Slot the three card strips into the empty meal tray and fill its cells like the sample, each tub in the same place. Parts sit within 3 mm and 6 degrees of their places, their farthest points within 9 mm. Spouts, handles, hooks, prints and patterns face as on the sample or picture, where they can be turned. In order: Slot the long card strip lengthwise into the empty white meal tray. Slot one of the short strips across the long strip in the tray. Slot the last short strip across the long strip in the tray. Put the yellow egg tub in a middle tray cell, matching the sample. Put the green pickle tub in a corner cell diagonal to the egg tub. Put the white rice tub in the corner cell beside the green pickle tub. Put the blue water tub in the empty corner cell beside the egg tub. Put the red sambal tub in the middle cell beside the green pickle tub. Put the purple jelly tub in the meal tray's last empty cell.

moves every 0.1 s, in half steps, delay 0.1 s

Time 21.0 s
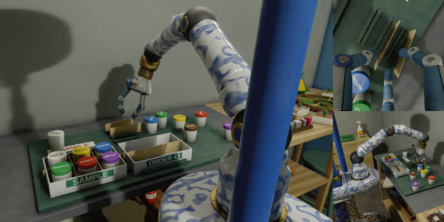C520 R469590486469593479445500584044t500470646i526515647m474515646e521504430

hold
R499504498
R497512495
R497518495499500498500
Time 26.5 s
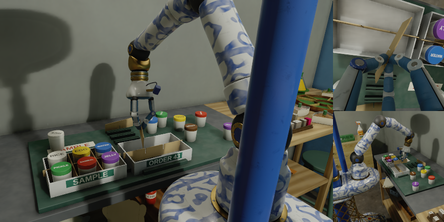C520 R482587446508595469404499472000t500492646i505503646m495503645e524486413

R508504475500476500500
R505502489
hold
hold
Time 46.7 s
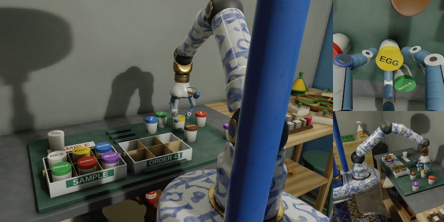C520 R517596498501600500401501486047t500470647i529517647m474515647e537496429

Rt500505498i494496498m507496497
Ri493496498
hold
hold
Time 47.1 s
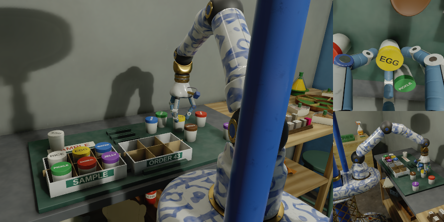C520 R517596498501600500401501486046t500471647i529517647m475515647e537496429

R500478500
R499454498500504500500
R493440486500522500500
R486436474500542500500
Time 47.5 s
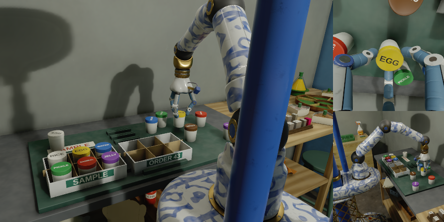C520 R517589498501600500401501489046t500471647i529517647m475515647e537494427

R479452460500564500500
R473474450498580500500
R472490446498588500500
R471498443500590500500
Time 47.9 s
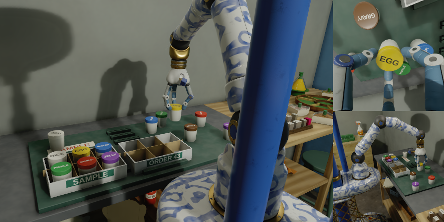C520 R512581488501600500409501541046t500471647i529517647m475515647e534486418

R471500443500590500500
R471500443498592501500
R471500443498592501500
R471500443498592500500
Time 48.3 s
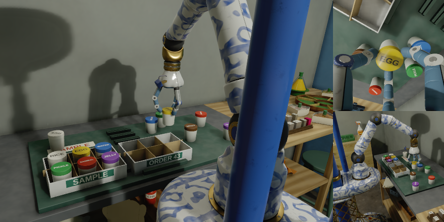C520 R506581475500600500457500590046t500471647i529517647m475515647e529480409

R471500443498592500500
R470502445500590500500
R471502443500590500500
R472502444498592500500
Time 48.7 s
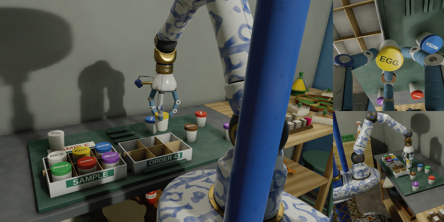C520 R499581463500600500525500597046t500471647i529517647m475515647e525477400

R472504446498590500500
R472504448498586500500
R474502453500576500500
R481502460500562500500
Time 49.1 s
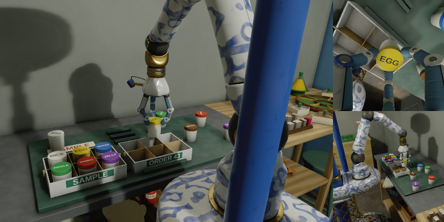C520 R493582451500600500580500560046t500471647i529517647m475515647e523474392

R488502474500542500500
R493500488500522500500
R499500496498510500500
hold
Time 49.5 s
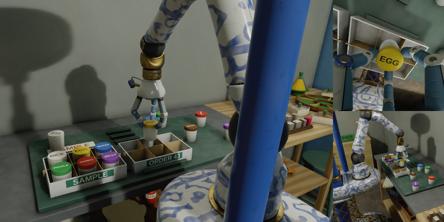C520 R490582446500600500593500536046t500471647i529517647m475515647e523473388

R500500500
hold
R500500500i493497498m505496498
R502506500502498500500
R502510500504498501500
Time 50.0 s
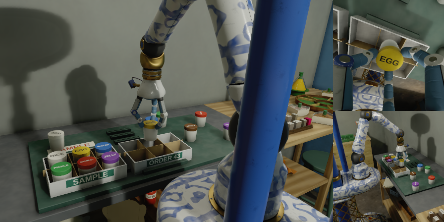C520 R490583446500600499593500536046t500471647i529517647m474515647e522473388

R502508499
R500508500
R500522500
R500538500
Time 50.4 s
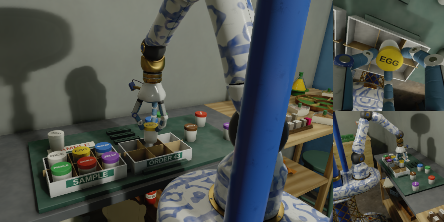C520 R491585446500600501593500536046t500471647i529517647m474515647e522474388

R500542500
R500536500
R500524500
R500514500
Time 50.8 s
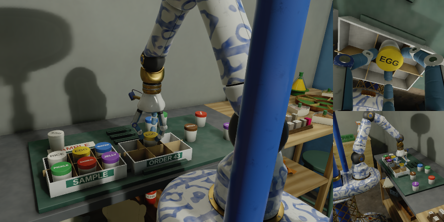C520 R491594446500600501593500536046t500471647i529517647m474515647e518476392

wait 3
Rt500502499i497498499m503499499
Rt500501500i499500500m501500500
Rt500499500i501501500m499500500
Rt500498500i502501500m498501500
Rt500497500i502501500m498501500
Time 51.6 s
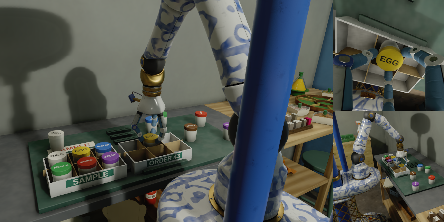C520 R491595446500600501593500536048t500469647i530518647m473515647e517477393

Rt500497500i502501500m497501500
Rt500495500i503501500m496502500
Ri501500500m497502500
R502496500t500498500i500499500
R502482500t500494500i504502500m495504500
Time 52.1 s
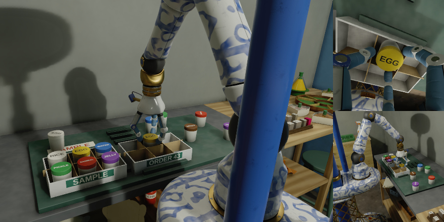C520 R491595446500600501593500536056t500464647i532519647m469517647e517477393

R501468502t500490500i508504500m491505500
R502462517
R503466538
R509480566
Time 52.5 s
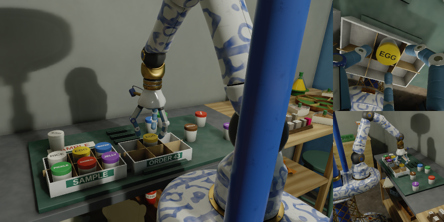C520 R491589448500600501593500536072t500456647i538522647m462521647e520475391

R513494590500498500500
R514500604
R515500607500498500500
R515502607500496500500
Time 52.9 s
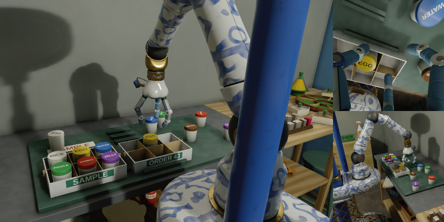C520 R493586466500600500593500537076t500454647i540523647m460523647e517480401

R515504609
R513506606501498502500
R512506602501498502500
R513506590502498500500
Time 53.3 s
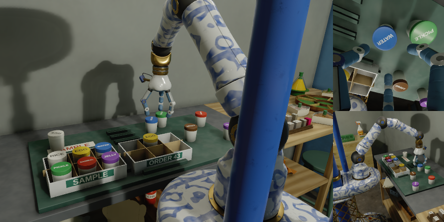C520 R496587490500600499592500539076t500454647i540523647m460523647e514493417

R511506573502498500500
R505504547
R502502525
R502500511
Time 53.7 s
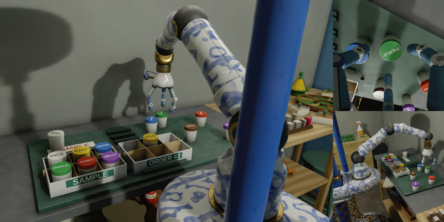C520 R498588506500600499591500541076t500454647i540523647m460523647e515505429

hold
hold
hold
R498514500t500506500i495498500m505498500
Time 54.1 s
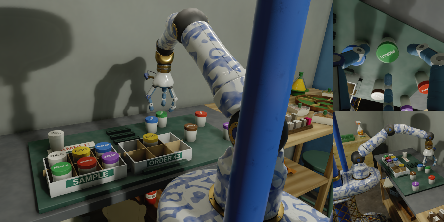C520 R499588507500600500591500541076t500454647i540523647m460523647e516506430

R498528500500498498500
R498530500
R500524498t500506500i495497500m505497500
R500516498t500506500i495497500m505497500
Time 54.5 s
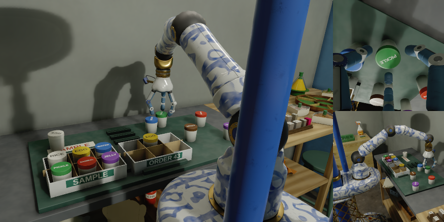C520 R498594507501600500591499541066t500459647i536521647m464521647e515507431

R500510500t500506500m505497500
Rt500506500i495497500m505497500
Rt500506500i495497500m505497500
Rt500506500i495497500m505497500
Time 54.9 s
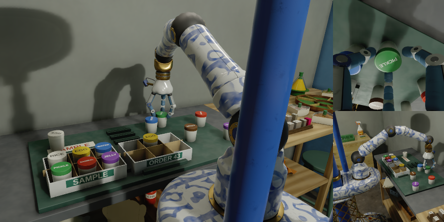C520 R498596507501600500591499541052t500467647i530518647m470517647e515508431

Rt500506500i495497500m505497500
Rt500501499i495497499m501499499
Rt500503499i498498499m503497499
Rt500507498i494496498m508495497
Ri495497498
Rt500507498
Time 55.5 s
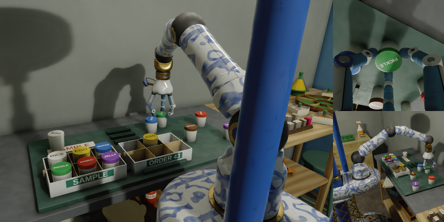C520 R498596507501600500591499541046t500470647i526515647m472516647e515508431

Rt500506498i494497498
R500496500
R500478500
R500458498
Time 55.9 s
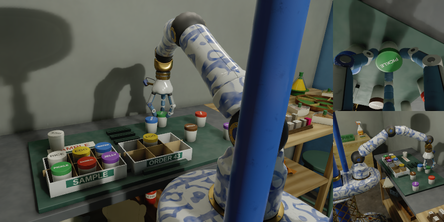C520 R498595507501600500591499541045t500471647i526516647m473517647e515508431

R500438492498494500500
R496426483500486500500
R490438454500466500500
R487458425500444500500
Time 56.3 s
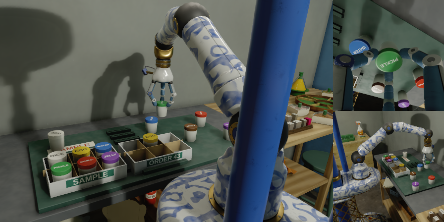C520 R498581504500600500587499549045t500471647i526516647m473517647e516502428

R482478403500428500500
R481494390498418500500
R480500386499414498500
R482500387500416500500
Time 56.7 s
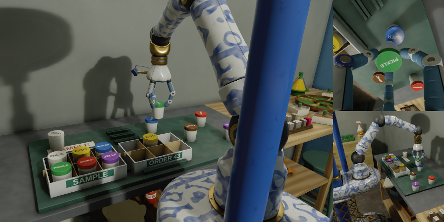C520 R494578482500600501547499588045t500471647i526516647m473517647e519486413

R482498387498416500500
R480498386498414500500
R480500386498414500500
R482500387498416500500
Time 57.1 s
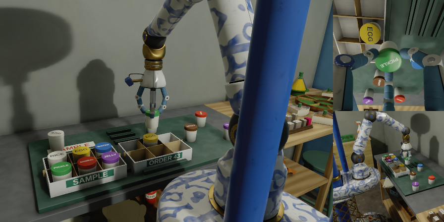C520 R490577457500600501484499599045t500471647i526516647m473517647e526476397

R482500389498416500500
R481500392499418498500
R484498406499430498500
R487498425498442500500
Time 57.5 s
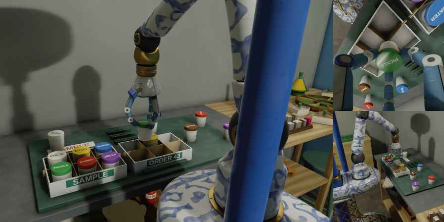C520 R486577433500600501429499570045t500471647i526516647m473517647e532470384

R491500451498462500500
R494500472498480500500
R497500489498492500500
R499500498498498500500
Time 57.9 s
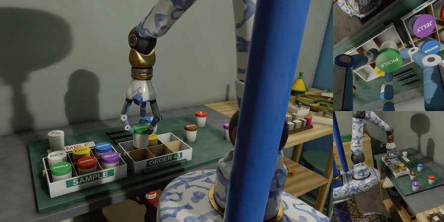C520 R485577423500600501413500550045t500471647i526516647m473517647e535468379

hold
hold
R502512500
R503526503500498500500
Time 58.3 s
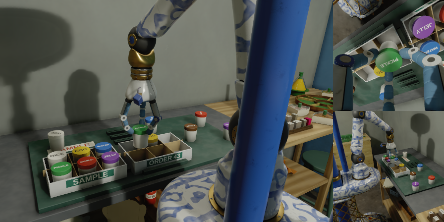C520 R485578423500600500413500550045t500471647i526516647m473517647e535469379

R503532503
R502534500
R500538498
R498542500
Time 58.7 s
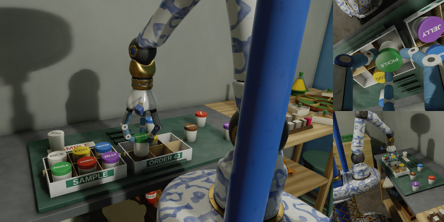C520 R485585423501600500413501549045t500471647i526516647m473517647e532470382

R500542500
R502534500
R500522500
R500514500
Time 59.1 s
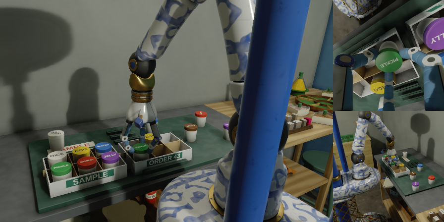C520 R485594423501600500413501549045t500471647i526516647m473517647e527472387

R500506500
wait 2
Rt500503499i497498499m503497499
Rt500501500i499500500m501500500
Rt500499500i501501500m499501500
Rt500498500i502501500m499501500
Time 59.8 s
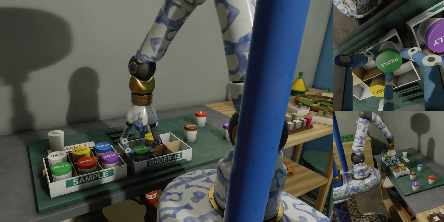C520 R485595423501600500413500549046t500471647i526516647m472517647e526472388

Rt500497500i502501500m498501500
Rt500497500i503501500m498501500
Rt500495500i504502500m496502500
Ri503501500m498500500
R500496500t500498499i501500499m500499499
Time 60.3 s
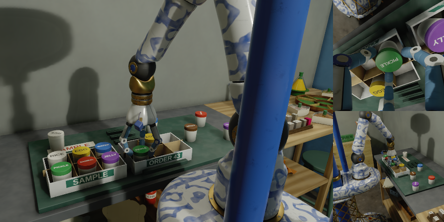C520 R485595423501600500413500549055t500466647i530518647m469519647e527472388

R500482500t500494499i504502499m497501499
R498466501t500489500i509505500m492504500
R482462506500494500500t500490500
R462466513500488500500m494503500
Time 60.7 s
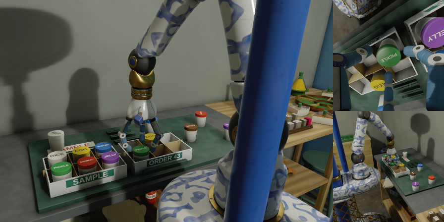C520 R484590424500600500413500549067t500457647i536521646m464521647e528471386

R433480523500482500500
R408492531500476500500
R397500535500470502500
R394500536500470502500
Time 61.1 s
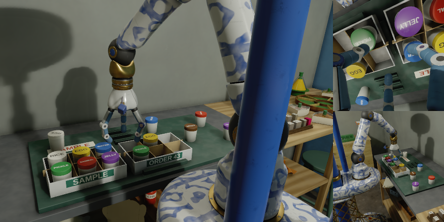C520 R468586429501600500406501534076t500454647i540523647m460523647e522474390

R393500536500470502500
R391502535501470502500
R390504537501468502500
R390504537501468502500
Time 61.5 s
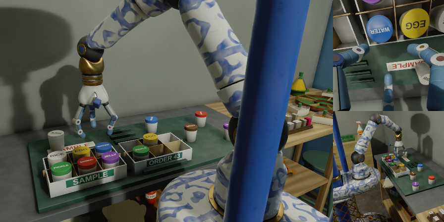C520 R444586437501600500401501511076t500454647i540523647m460523647e508484401

R392506538501470502500
R397508535501472502500
R410508532501474502500
R426506525501480502500
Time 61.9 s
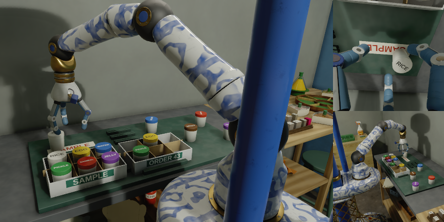C520 R421588445501600500401501488076t500454647i540523647m460523647e493503409

R453504517501486502500
R475502510500492502500
R489500503
hold
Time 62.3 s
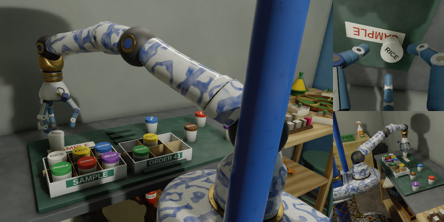C520 R412588448501600499402501479076t500454647i540523647m460523647e483518411

hold
hold
R499504498502498500500
R495510495
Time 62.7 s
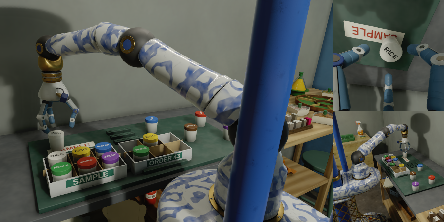C520 R411588448500600500402500479076t500454647i540523647m460523647e483519411

R495516495
R497522497500500498500
R499524498
R500524498
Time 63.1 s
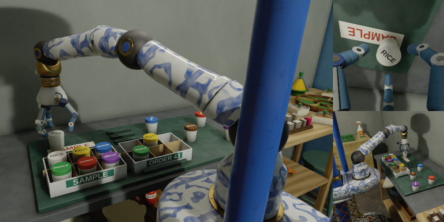C520 R410593447501600500402501478076t500454647i540523647m460523647e482520410

R502516500
R500506502
R500502500
hold
